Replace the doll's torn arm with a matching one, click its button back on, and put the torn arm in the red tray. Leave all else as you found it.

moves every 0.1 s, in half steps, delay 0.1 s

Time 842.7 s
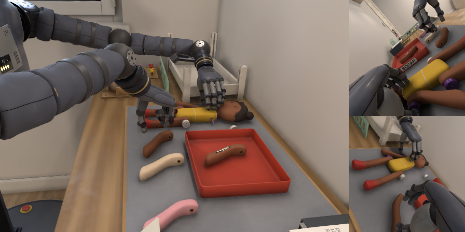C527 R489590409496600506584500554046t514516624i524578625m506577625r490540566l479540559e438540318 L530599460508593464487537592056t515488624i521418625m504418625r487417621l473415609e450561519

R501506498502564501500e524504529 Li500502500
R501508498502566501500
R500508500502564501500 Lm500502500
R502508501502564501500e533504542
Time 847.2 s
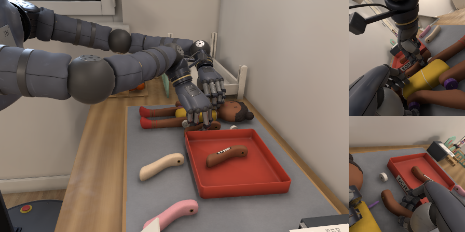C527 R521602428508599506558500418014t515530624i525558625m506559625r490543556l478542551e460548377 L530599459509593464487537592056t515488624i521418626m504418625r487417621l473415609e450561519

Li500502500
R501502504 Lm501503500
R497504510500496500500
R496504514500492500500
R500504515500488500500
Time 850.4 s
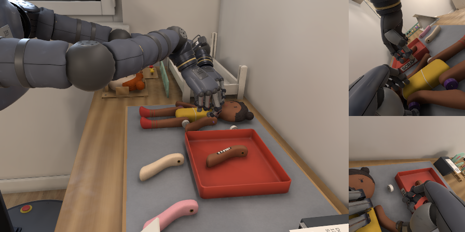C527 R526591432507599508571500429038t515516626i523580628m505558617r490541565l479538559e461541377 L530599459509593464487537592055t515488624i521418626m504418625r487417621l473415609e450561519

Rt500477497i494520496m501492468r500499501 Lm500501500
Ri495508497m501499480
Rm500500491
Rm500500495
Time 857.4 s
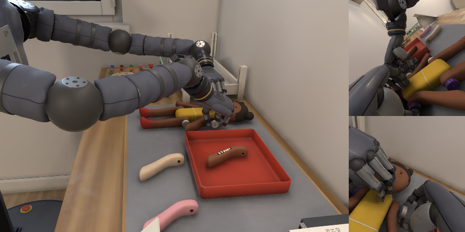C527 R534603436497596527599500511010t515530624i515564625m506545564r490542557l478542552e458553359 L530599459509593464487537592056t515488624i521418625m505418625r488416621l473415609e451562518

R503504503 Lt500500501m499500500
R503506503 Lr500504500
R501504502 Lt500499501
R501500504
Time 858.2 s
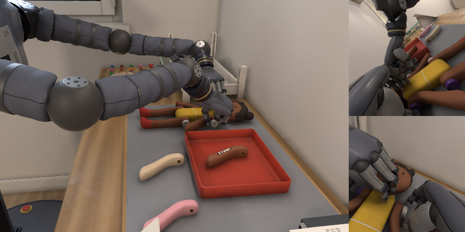C527 R533603437497596527599500511009t515530624i515564625m506545563r490543556l478542551e458553360 L530599459509593464487537592056t515489625i521418625m504418625r488417622l473415609e451562518

hold
R501502502 Lt501497500r500505500
hold
Rt502509498i502491498m500501499
Rt501508498i501492498m500500499 Lt500496500
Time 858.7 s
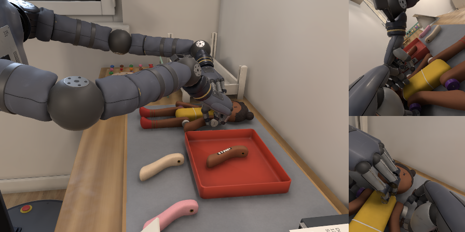C527 R533603438497596527599500511009t514530624i515564625m506545563r490543556l478542551e458553360 L530599459509593464487537592057t515490624i521418625m504418625r487417622l473415609e451562519

Rt500503499i500497499m500499500 Li501500501r500506500
R502502501t500499500i500501500m500499501
Rt500498500i500502500m500500501 Lt500496500
Rt500496500i500503500 Lt500496500
Rt501495500i500504500
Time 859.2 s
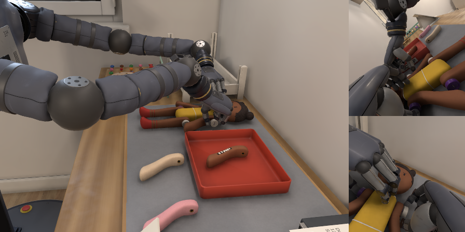C527 R533603438497596527599500511011t514529624i515566625m506544563r490543556l478542551e458553360 L530599459509593464487537592055t515488624i521418626m504418625r488417622l473415609e451562518

Rt502490500i500507500m500499505r500499502l501498502 Lr499507500
Rt502489500i500506500m500499507r500498506l500499503 Li500501500
R502502501t502489501m500499507r500499504l501498505 Li500501499
Rt503490501i500502500m500500506r500499503l500499503
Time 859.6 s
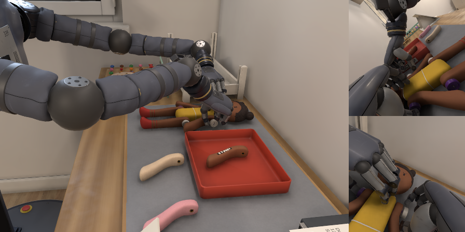C527 R533603438497596527599500511019t513524623i515572625m506543568r490542558l478541553e458553360 L530599459509593464487537592055t515488624i521418626m504418625r488417622l473415609e451562518

Rt503490501r500500502
Rl500500502
Rt504491501m500500501r500500502
R498502501r500500502
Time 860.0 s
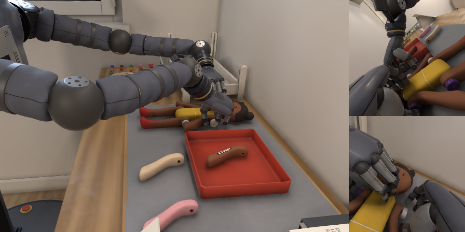C527 R534603437497596527599500511023t514520624i515574625m506543573r490541562l478540557e458553360 L530599459509593464488537592055t515488624i521419625m504418625r487417622l473415609e451562519

R498502499t504491501r500500502l500500502 Lr499507499
R501502490494500500500r500500502 Li500499500
R503502480490502499500t504492501
R516500477490508499500r500499501 Lr500507500
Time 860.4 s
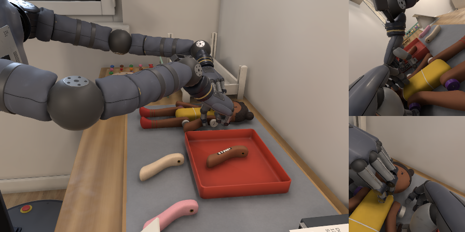C527 R534603436497597524599500511029t516515624i515574625m506543574r490541565l478540559e458553360 L530599459509593464488537592055t515488624i521418625m504418625r487417621l473415609e451562518

R532500481494514500500t500501500r500499501
R533500492506514502500t498506500 Lr500508500
R527502501515512500500t497507500 Li500500501
R516502502513508499500
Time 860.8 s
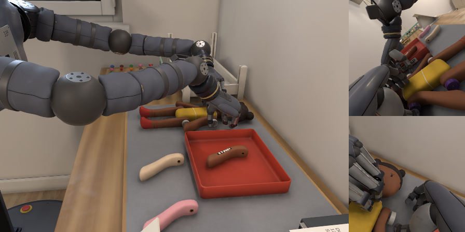C527 R539602433499597525600501502029t517515625i515574625m506543574r490540566l478540559e459552362 L530599459509593464488537592056t515488624i521418625m504418625r487417621l473415609e451562518

hold
R502502499500500500500 Li500501500r500508500
hold
R502502501 L499514502501500502500
R501502502506500502500 L499508504496500501500
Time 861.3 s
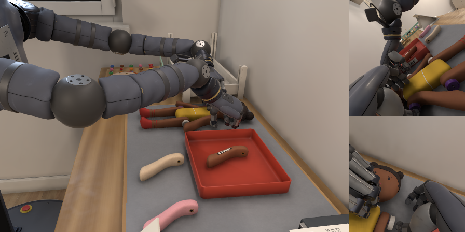C527 R541603433500596528600500500025t515519625i515574625m506543574r490540566l478540559e458553362 L530599459509593464488537592056t515488624i521418626m504418625r487417621l473415609e451562518

R501502504510500501500 L500504508489500501500
R500502506508500500500 L500500508487500501500
R500502508504500499500 L499498502492500500500r500503500
R497500512e503494505 L501498496496500501500r500499500
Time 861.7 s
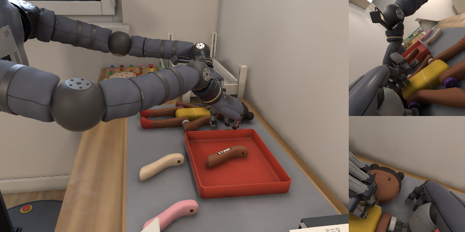C527 R541603434500594533600501500025t515519625i515574625m506543574r490540566l478540559e458554361 L530599459509590457488544589053t515486624i521418626m504418625r487424621l473415609e450564519

R496500515 L501498488r500495500
R496500524 L501498480t500499499r500494500
R496500530t504500500 L503498474r500495500
R495500534t508499500 L503500472t501494500
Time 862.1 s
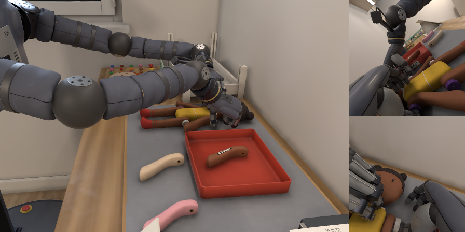C527 R540603437500594533600500500024t509520624i515574625m506543574r490540566l478540559e459554363 L530599458509589456488545588059t515492624i521418626m504418625r487421621l473415609e450564518

R495502536t513499501 L501502471t501489500
R493502533t518498501 L501504471t501486500
Rt522498502 Lt501482500
R496504514t525498502 L499506489t501479500
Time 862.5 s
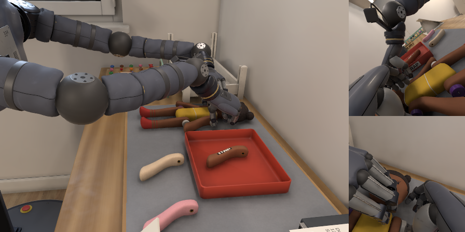C527 R540602439500595532600500500023t499521622i515574625m506543574r490540566l478540559e459553366 L531598456509590457487543589067t515500624i521418626m504418625r487418621l473415609e451563516

R499504498t527498502 L495506505t500476499
R500504484t530499502 L494506517t501474499e492502514
R502500478t527499501 L494504523t501476498
R501498480490502499500t521500500 L496500522t502479498
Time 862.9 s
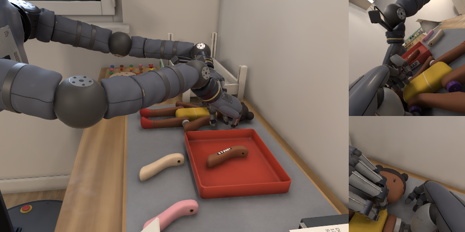C527 R541603436500594533600500500024t513520624i515574625m506543574r490540566l478540559e458554363 L530599459509590457488544589059t514492624i521418626m504418625r487418621l473415609e450563518

R500498484477500500500 L495500517
R501496490477500500500t506499499 L496498514t501490499
R502496492485502500500t501499500 L497498512500500500500t500496500
R502498492t497499500 L499496504510500501500t500502501
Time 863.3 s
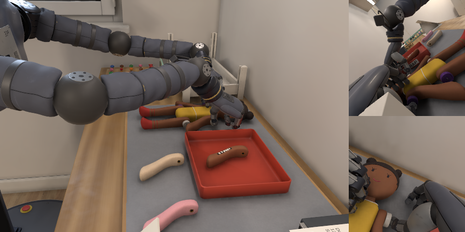C527 R541603432500598521600500501024t532520624i515574625m506543574r490540566l478540559e459552364 L530599463509589456488545588042t516475623i521418626m504418625r487418621l473415609e449564521

R500500494500500500500t488500501 L501498496520500501500t499511502
R486502496502492501500t487500501 L503502490516498502500t499513501
R473502501502486501500t488500500 L500508492t499511501
R471502509502486501500t493500500e496498476 L499510496
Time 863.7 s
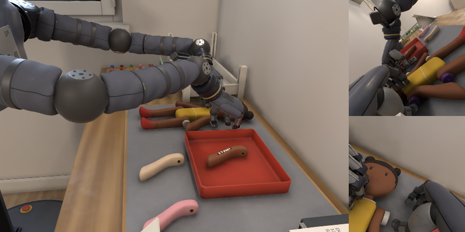C527 R540603431499598520600501502025t522519625i515574625m506543574r490540566l478540559e459551363 L530599463508593465487536592049t515482624i521418626m504418625r487418621l473415609e450561521

R475504516502490501500 L499514496t500503500i500499500
R485502519500494500500 L500516494
R493502519
R498502514 L501516496
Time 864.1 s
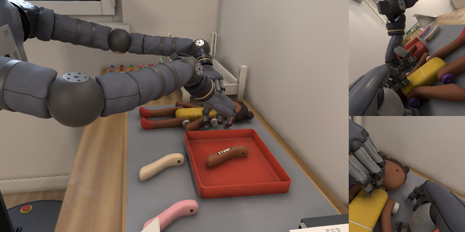C527 R534603434498598520599500510025t515519625i515574625m506543574r490540566l478540559e458551360 L530599462508593464487537592055t515488624i521418625m504418625r487418621l473415609e450561520

hold
hold
Lm501500500
Li500501500r500499500
hold
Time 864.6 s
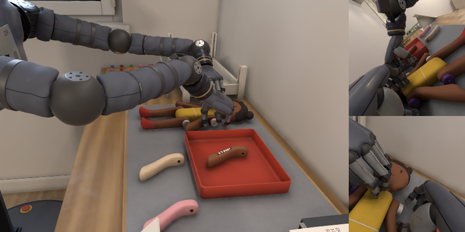C527 R534603436498598520599500511025t515519625i515574625m506543574r490540566l478540559e459551361 L530599462509593463487537592055t515488624i521417625m504418625r488418621l473415609e450562520

R503500505502498501500t500505500i500496500
R505500514502496501500 Lm500500501
R504500517t500505500i500496500
R501502511t500505500i500496500
Rt501505500i500496500 Li500501500
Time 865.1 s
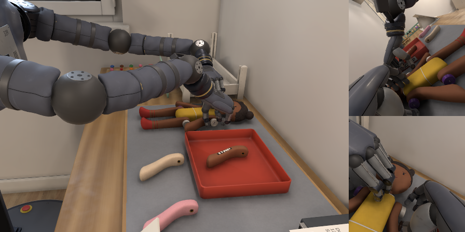C527 R534603438497598521599500512019t514523624i515571625m506543574r490540566l478540559e459552363 L530599462509593463487537592055t515488624i521418625m504418625r488417621l473415609e450562520

Rt502505500i500496500
Rt502500500i500495500
Rt501500500 Li500501501
Ri500495500 Lm500499501
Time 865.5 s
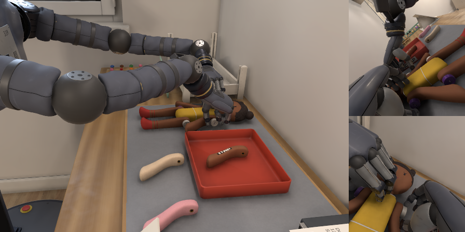C527 R534603438497598521599500512013t514526625i515566625m506543574r490540566l478540559e459552363 L530599462509593463487537592055t515488624i521418625m504419625r488417621l473415609e450562520

R503502497i500495500
R502502492i500495500
R503502490t501503499i500499499 Lm500499501
R504502493t501509498i501494498m500500499r500500499l501500500
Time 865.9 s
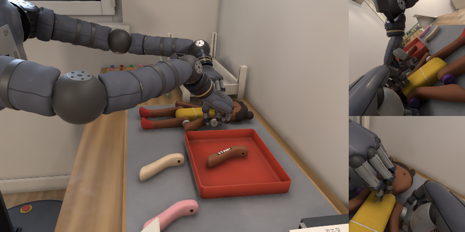C527 R534603438497598521599500512012t514525625i515562626m506543574r490540566l478540559e459552363 L530599462509593463487538592055t515488624i521418626m504418625r488417621l473415609e450562520

R503502495t501515496i502490496m500500497r500500497l501500498 Li500502500
Rt500516496i502486495
Rm500500497r500500497l501500497
Rm500500497r500500497
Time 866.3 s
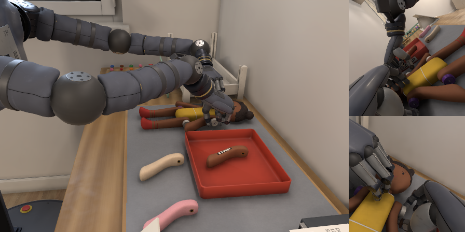C527 R534603437497598521599500512009t515528624i516561625m506543572r490540564l479540558e459552362 L530599462509593463487538592055t515488624i521418626m504418626r488417621l473415609e450562520

R502502499t500507498i501493498m500500499r500500499l500500499 L501508498t500509500i500493500m500490500r500492500l500492499
R502500501t501500500i501500500m500500501r500500501l500500501 L500498500t500513500i500487499m500483500r500488500l500489498
R501500502t500498500i500502500m500500502 L500482500i500485499m500483499
Rt500498500i500503500 L500462500i500491499m500494499
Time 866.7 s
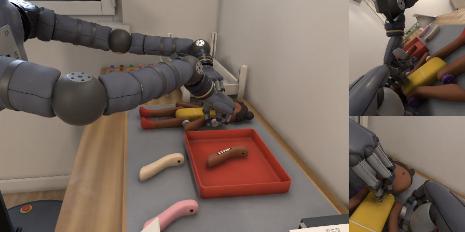C527 R535603437497598521599500512011t515526624i516561625m507543570r490540563l479540556e459552362 L530599462508593464487536592075t515497625i521409625m504406626r488408622l472406607e450561520

R501498496t500497500i500504500r500500501l500500501 L498452501i500499500m500502500
R505498483t500493500i500510500m500500501r500500501 L494450500
R505484474t500485500i499518500m500500502r500500502l500500502 L491448502e501474519
R502458476t500478500i499524500 L487446501m500501500e496472524
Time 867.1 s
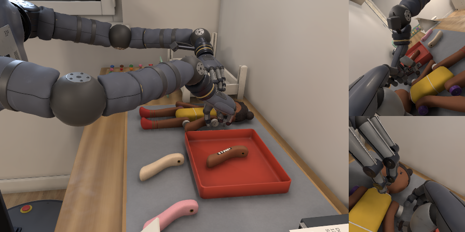C527 R535603435497598521599500512020t515521624i516569625m507544572r490540564l479540558e459552361 L529588462508593465487536592081t515501624i521405625m504405626r488405621l473405607e450558522

R496436476t500483500i499519500m500500502 L480444499
R484424475i500511500e494462461 L473442499
R471424468r500500501l500499501e490456450 L471442499
R461426461 L472444497
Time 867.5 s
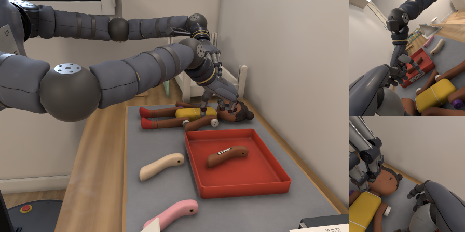C527 R533588429497598521599500512050t515502624i515591625m507543574r490540565l479540559e458546355 L525576462508593465487536592081t515501624i521405625m504405625r488405621l473405607e448552528

R453430457 L476452498
R454432455 L482464499
R461442461 L490480499
R470456472 L496492499
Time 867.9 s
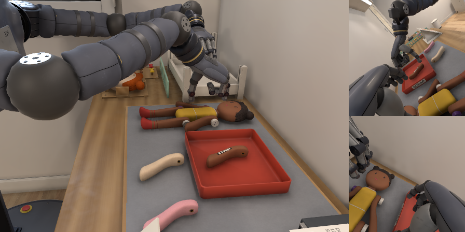C527 R524573419498598521599500512051t515502624i515591625m507543574r490540566l479539560e454538342 L520567462508593465487536592081t515501624i521405625m504405625r488405621l473405607e446549533

R482474483
R491490494
R498498499500498500500
hold
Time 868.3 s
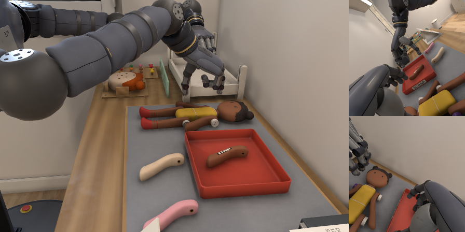C527 R520568416497598521599500512051t515502624i515591625m507543574r490540566l479539560e452536337 L520566462508593465487536592081t515501624i521405625m504405625r488405621l473405607e446549533

hold
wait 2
R498498501
hold
hold
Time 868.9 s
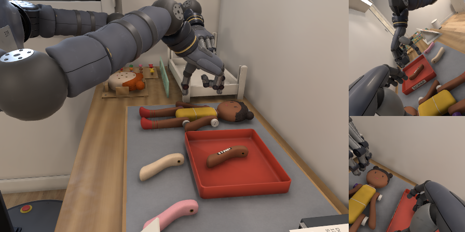C527 R520568416497598521599500513051t515502624i515591625m507543574r490540566l479539560e452536337 L520566462508593465487536592081t515501624i521405625m504405625r488405621l473405607e446549533

hold
L500500500
hold
hold
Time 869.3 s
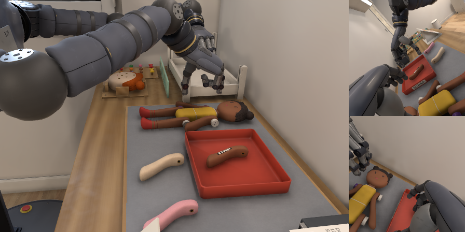C527 R520568416497598521599500513051t515502624i515591625m507543574r490540566l479539560e452536337 L520566462508593465487536592081t515501624i521405625m504405625r488405621l473405607e446549533

hold
hold
hold
